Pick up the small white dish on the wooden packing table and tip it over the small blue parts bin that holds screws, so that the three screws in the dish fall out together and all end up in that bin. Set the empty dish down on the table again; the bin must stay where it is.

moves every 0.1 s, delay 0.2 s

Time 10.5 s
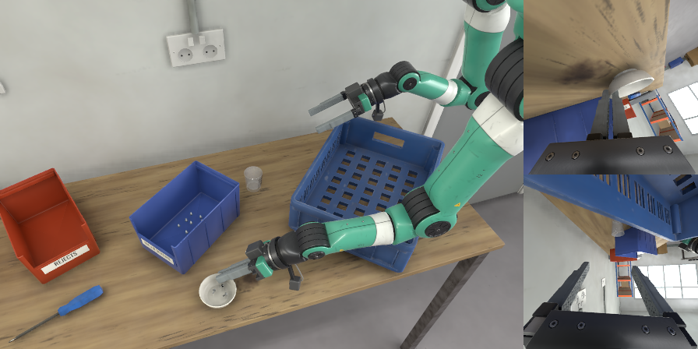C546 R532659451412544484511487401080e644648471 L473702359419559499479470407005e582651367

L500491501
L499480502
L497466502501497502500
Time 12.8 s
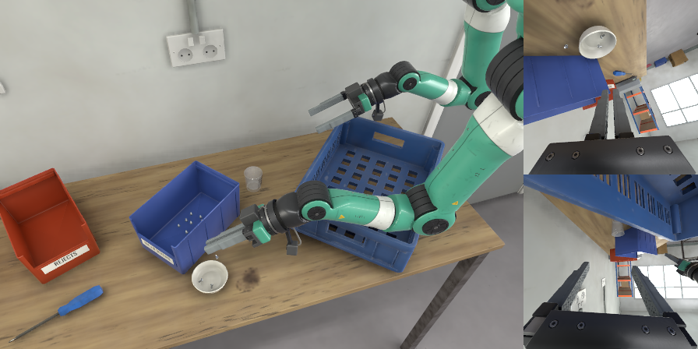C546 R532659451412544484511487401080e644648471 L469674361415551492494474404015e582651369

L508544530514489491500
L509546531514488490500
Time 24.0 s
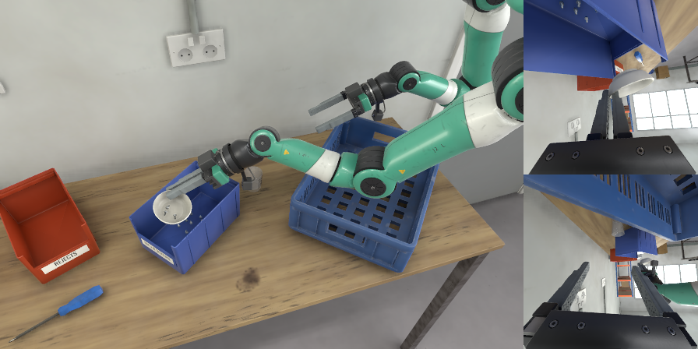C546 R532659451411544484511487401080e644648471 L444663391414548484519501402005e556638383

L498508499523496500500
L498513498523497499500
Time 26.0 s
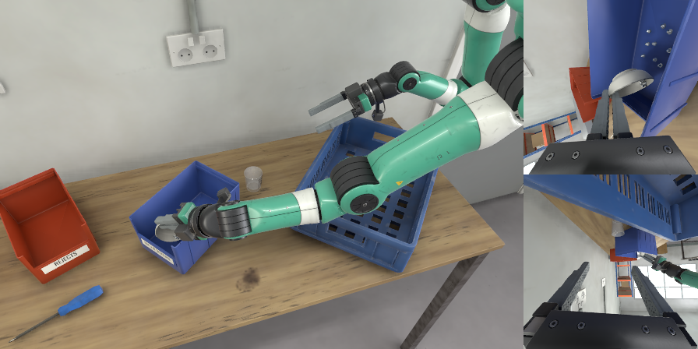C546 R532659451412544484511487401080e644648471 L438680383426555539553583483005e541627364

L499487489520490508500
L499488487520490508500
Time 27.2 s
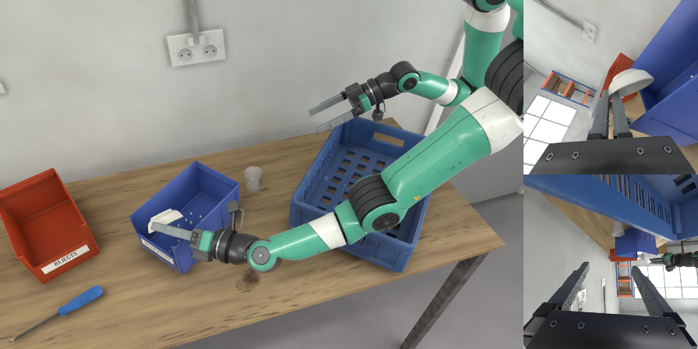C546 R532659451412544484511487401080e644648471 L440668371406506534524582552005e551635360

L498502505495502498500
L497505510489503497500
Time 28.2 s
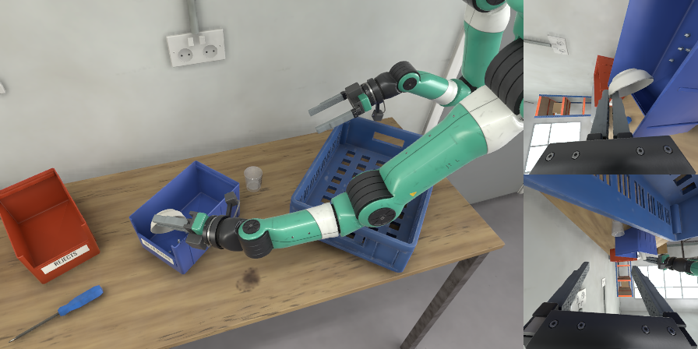C546 R532659451412544484511487401080e644648471 L438673379411528537534593512005e550635363

L501507510478505497500
L502503508477504500500
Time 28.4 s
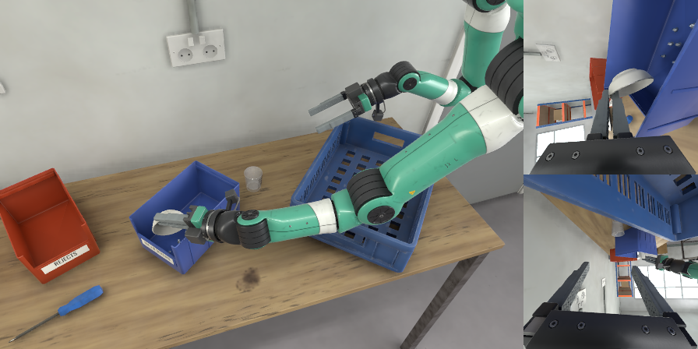C546 R532659451412544484511487401080e644648471 L438675381413535535537593498005e550636364

L503501506477504502500
L503500506477504502500
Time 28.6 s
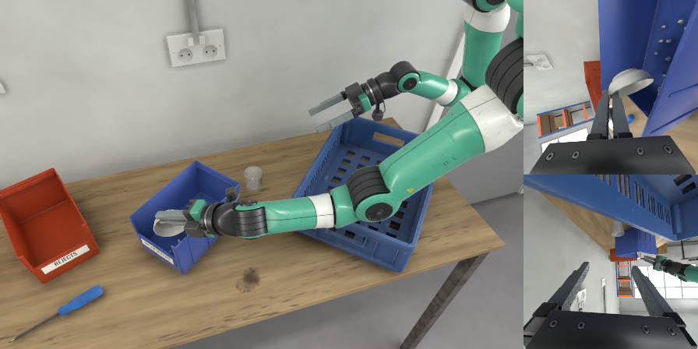C546 R532659451412544484511487401080e644648471 L439676383415541533538591484005e550636366

L503501506477505501500
L503502506477505499500
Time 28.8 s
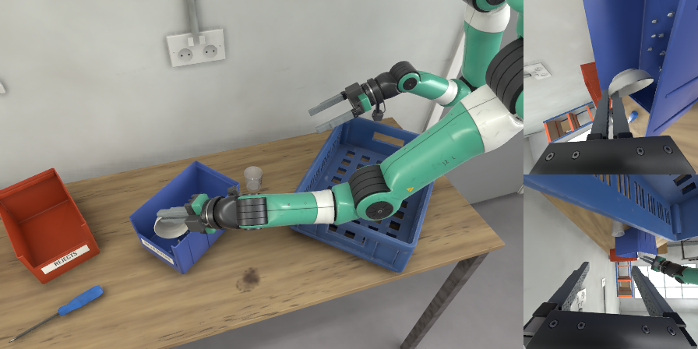C546 R532659451412544484511487401080e644648471 L439676384415544530537589474005e551637367

L503500507477505499500
L502495508477505499500
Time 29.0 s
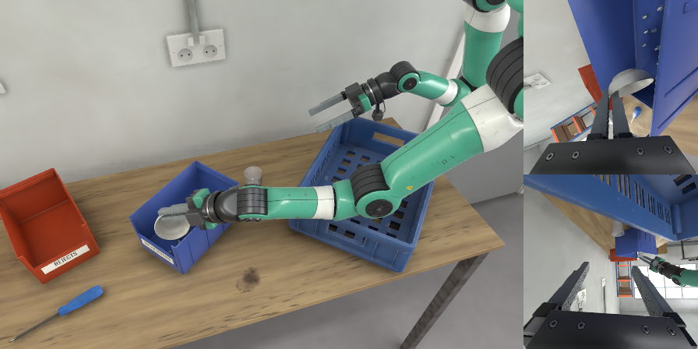C546 R532659451412544484511487401080e644648471 L440676386416548525535583457005e552637369

L501490508477505501500
L501486507477505502500
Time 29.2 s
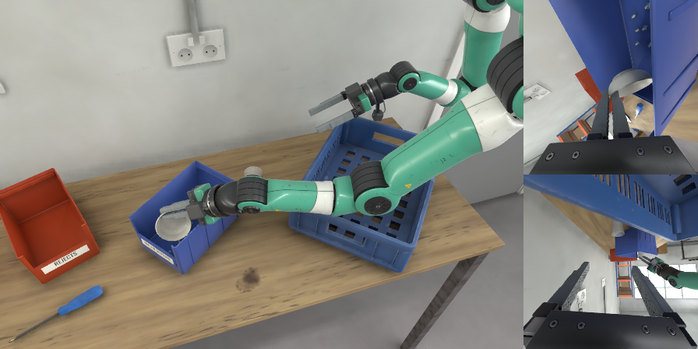C546 R532659451412544484511487401080e644648471 L440676387417552520534576445005e552637371

L502482504478504503500
L504479502478504504500
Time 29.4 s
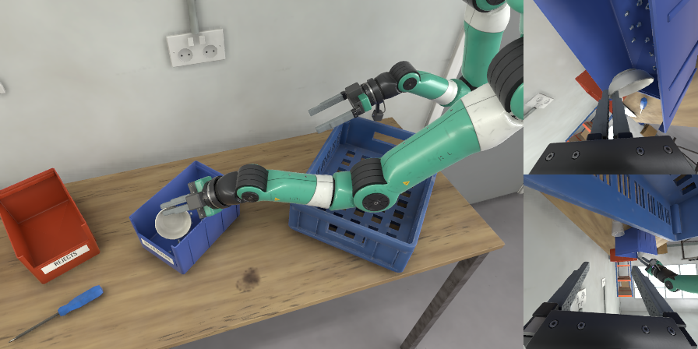C546 R532659451412544484511487401080e644648471 L440674388417554515532567433005e552637373

L506476498477504504500
L508475496477505504500
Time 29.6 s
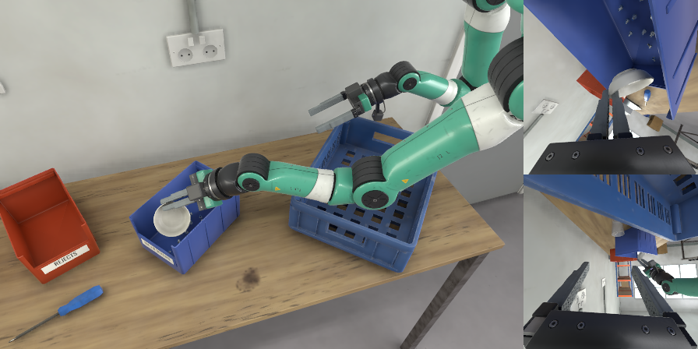C546 R532659451412544484511487401080e644648471 L441672389417554511529560426005e553637375

L508477495477505503500
L508482494478506503500
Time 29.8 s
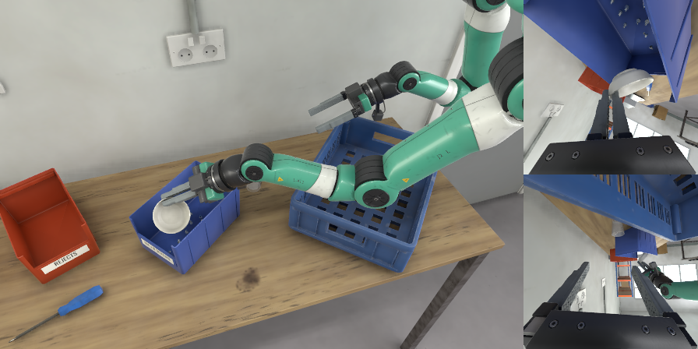C546 R532659451412544484511487401080e644648471 L442668389416553506526550418005e554638376

L506491495478506503500
L507499493478507503500
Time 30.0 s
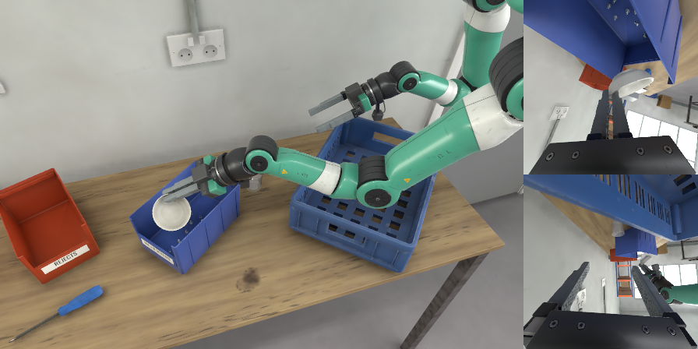C546 R532659451412544484511487401080e644648471 L444663388414552500521535409005e555639377

L513504487478506502500
L521506477478506501500
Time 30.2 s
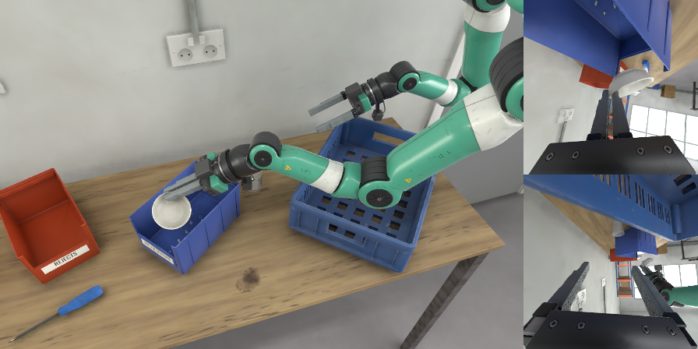C546 R532659451412544484511487401080e644648471 L445661387413550497517523404005e557640377

L531507465481504501500
L538509457484503500500
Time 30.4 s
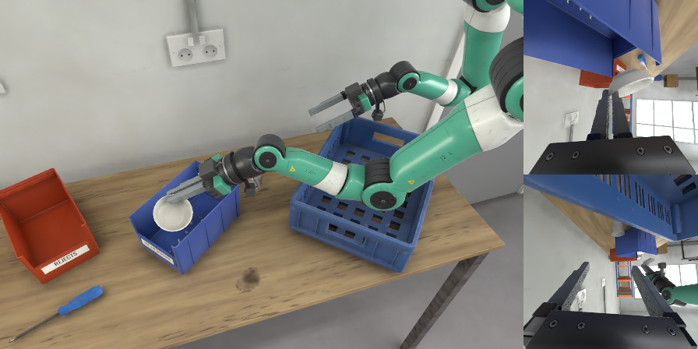C546 R532659451412544484511487401080e644648471 L447662384413548493513509401005e559641377

L537518462484503498500
L531532472483504494500
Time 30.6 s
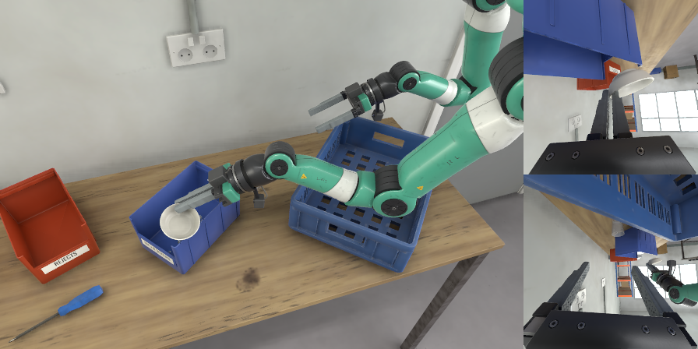C546 R532659451412544484512487401080e644648471 L453663378412547490510498401005e564644375

L520548486484505492500
L512560495487505491500
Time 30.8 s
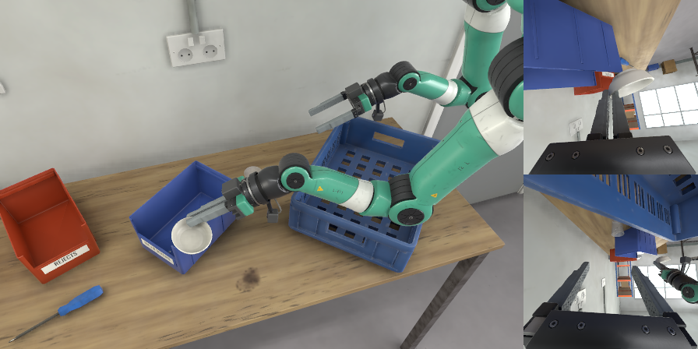C546 R532659450412544484512487402080e644648471 L460666371413547487508488401005e572648372

L508563500491505491500
L506560501494505491500
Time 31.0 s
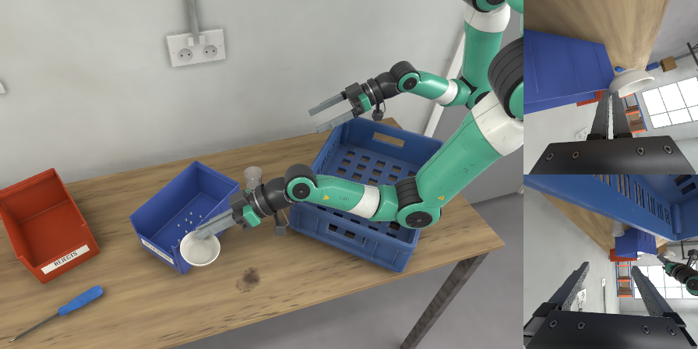C546 R532659451412544484511487401080e644648471 L463675369415550485504478403005e576649372

L505549501497504493500
L504539500498502495500
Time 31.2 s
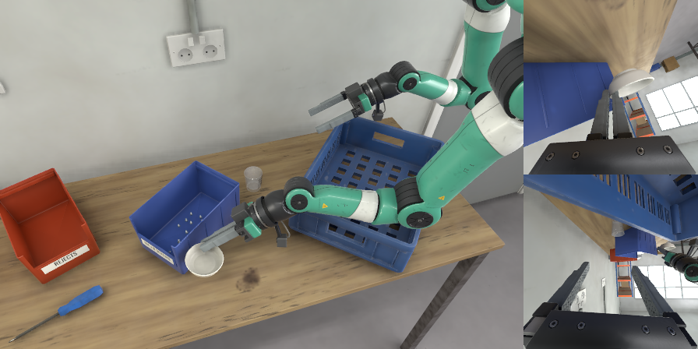C546 R532659451412544484511487401080e644648471 L464687369417554485499472404005e576649372

L503528500
L503520501500500498500
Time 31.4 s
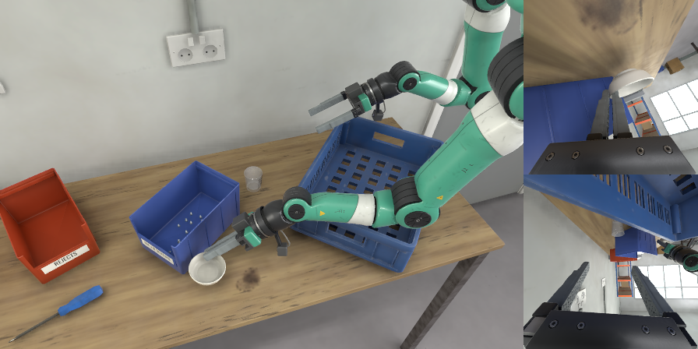C546 R532659451412544484511487401080e644648471 L465696369419557486496471405005e575649372

L501511501
hold
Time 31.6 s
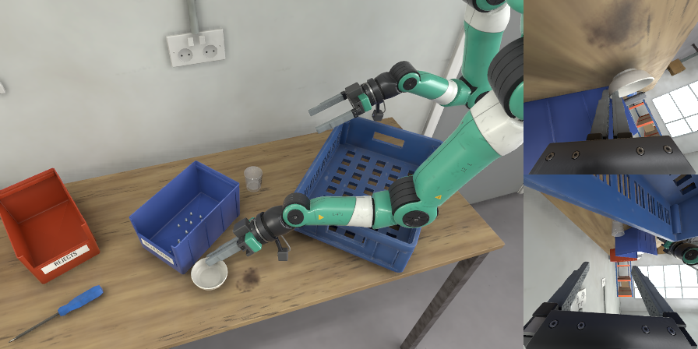C546 R532659451412544484511487401080e644648471 L466701369420558486495470405005e574649372

L500501500
hold
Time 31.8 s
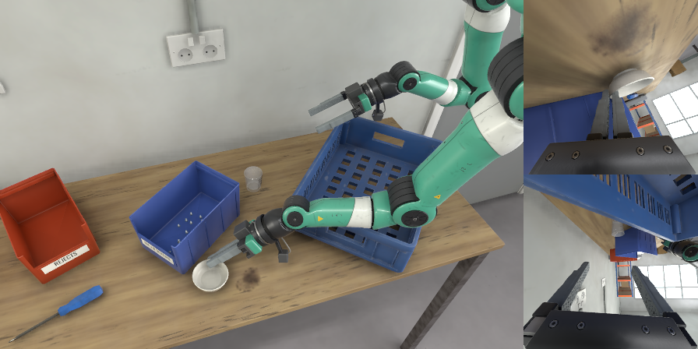C546 R532659451412544484511487401080e644648471 L466702369420559486495470405005e574648372

hold
L500501500500500500517
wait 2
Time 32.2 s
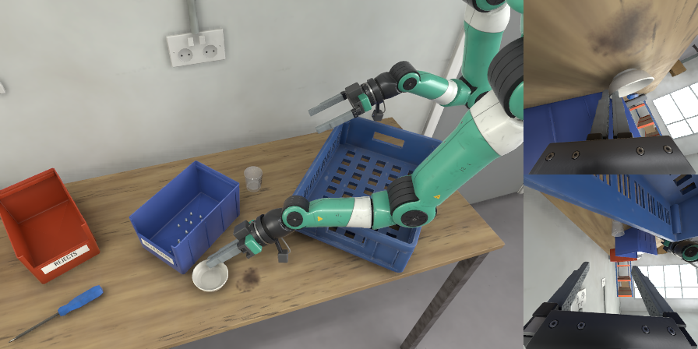C546 R532659451412544484511487401080e644648471 L466702369420559486495470405005e573648372

hold
L500499499
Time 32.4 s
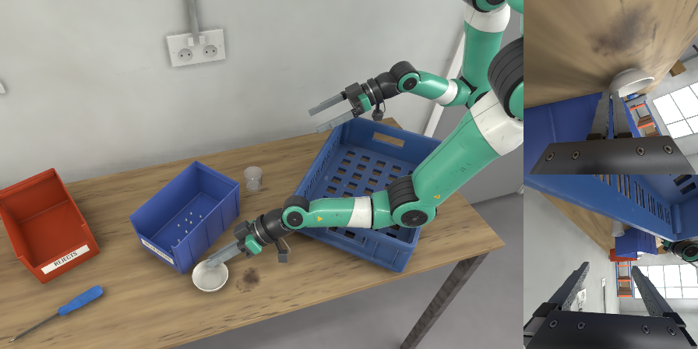C546 R532659451412544484511487401080e644648471 L466703369420559486495470405012e573648372

hold
L501493501500500500518
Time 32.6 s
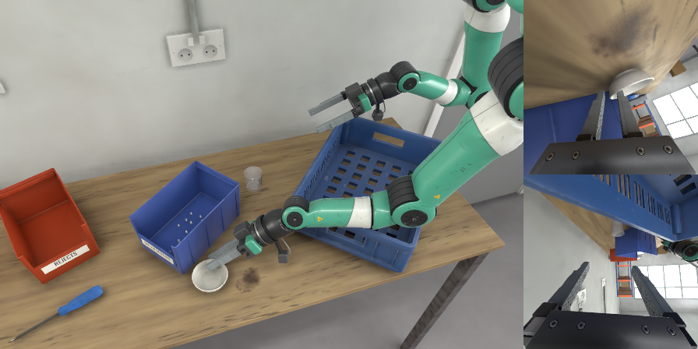C546 R532659451412544484511487401080e644648471 L466703369420559486495470405022e573648372

L502483505500499501500
L506468510500500502500
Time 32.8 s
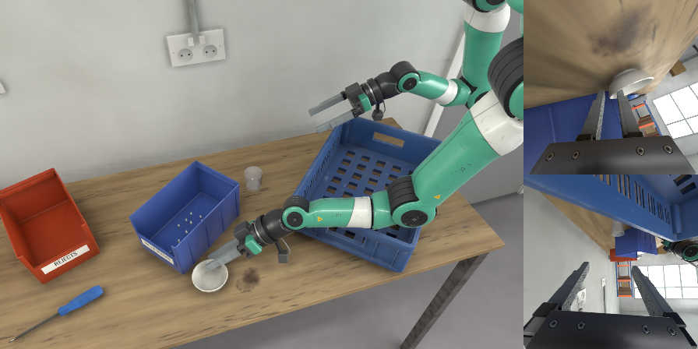C546 R532659451412544484511487401080e644648471 L466702369420559486495470405022e573648372

L512456513500500504500
L517454513501500505500
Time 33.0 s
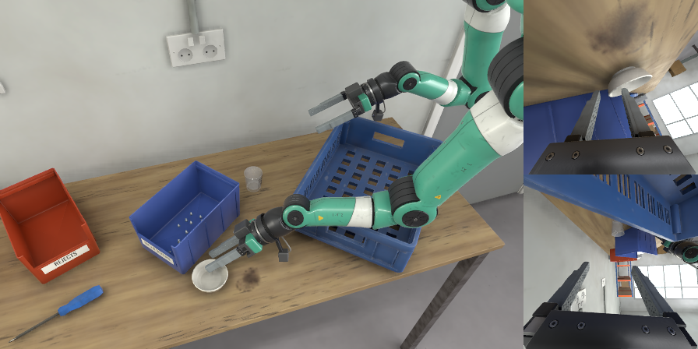C546 R532659451412544484511487401080e644648471 L466700369420559486495470405040e574649372

L517460510501500505500
L513472507
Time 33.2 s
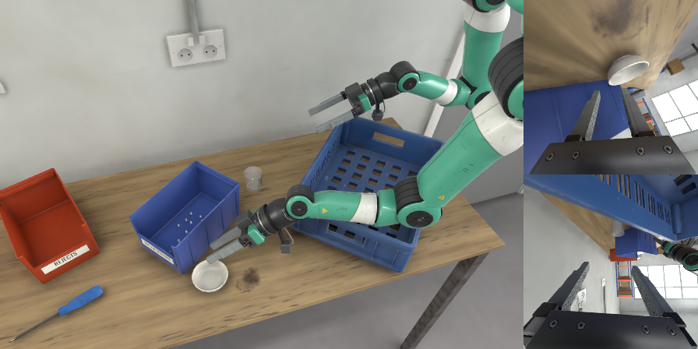C546 R532659451412544484511487401080e644648471 L468693372419557486496470405040e578650372

hold
hold
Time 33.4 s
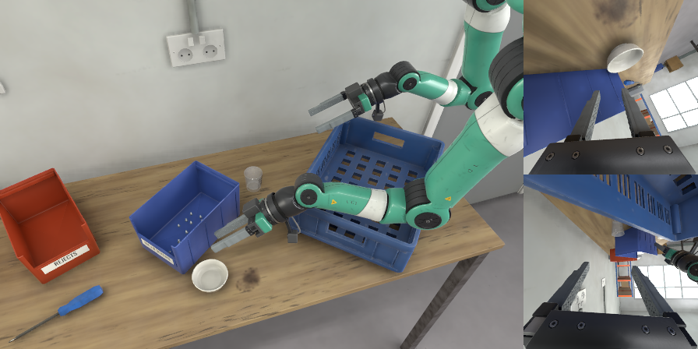C546 R532659451412544484511487401080e644648471 L471685374417555486497471404040e582651372

hold
hold
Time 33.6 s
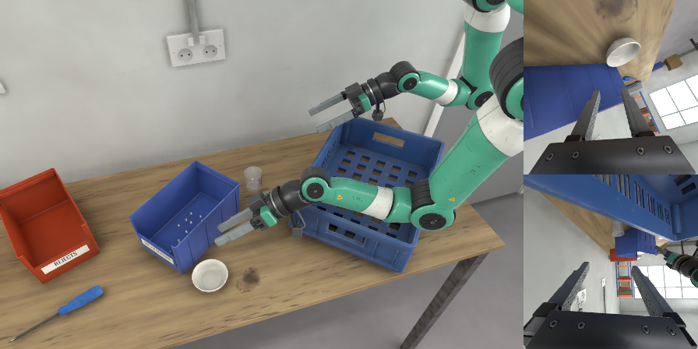C546 R532659451412544484511487401080e644648471 L473682375417554486497471404040e584651372

hold
hold
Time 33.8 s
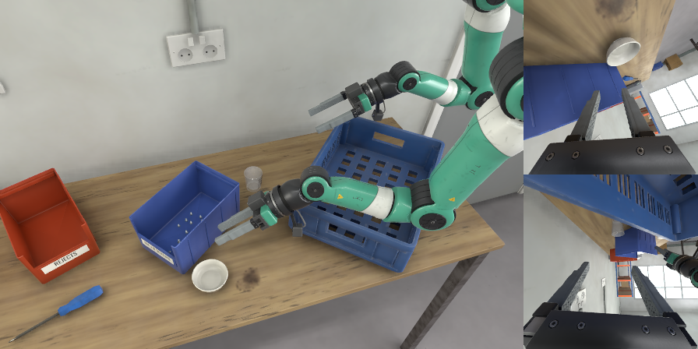C546 R532659451412544484511487401080e644648471 L473682375417554486497471404040e584651372

hold
hold
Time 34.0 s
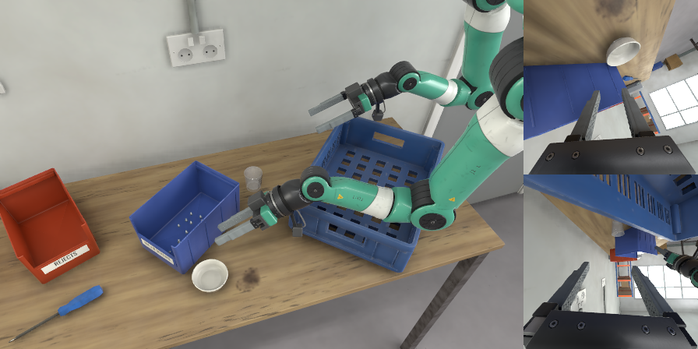C546 R532659451412544484511487401080e644648471 L473682375417554486497471404040e584651372

hold
hold
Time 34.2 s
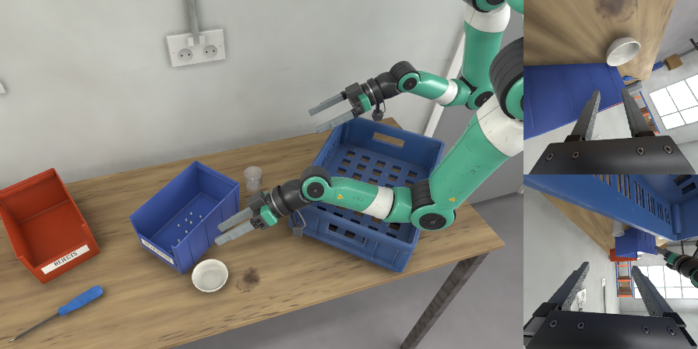C546 R532659451412544484511487401080e644648471 L473682375417554486497471404040e584651372

hold
hold
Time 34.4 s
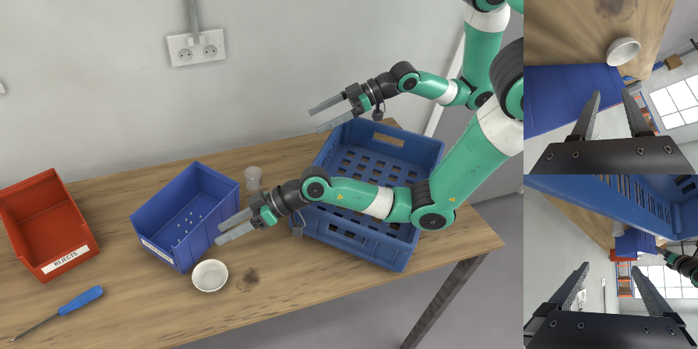C546 R532659451412544484511487401080e644648471 L473682375417554486497471404040e584651372

done
